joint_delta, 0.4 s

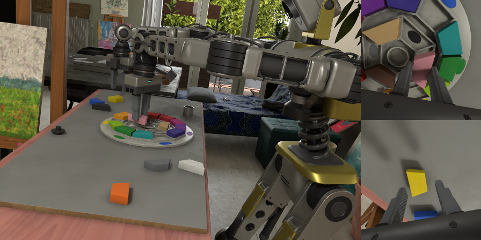R joints 96 41 -103 46 99 -87 -45, 576 -399 970, 0 0 -100, -76 65 0, 48. L joints 94 0 -95 60 96 -88 16, 509 -38 971, 0 0 -100, 69 73 0, 28. Torso joints 418. Base. Camera 576 956 1266, -18 -94 -29, -98 15 12

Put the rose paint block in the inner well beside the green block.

R488478502454503504511500 L500498485493506510516498 T501 B500500500
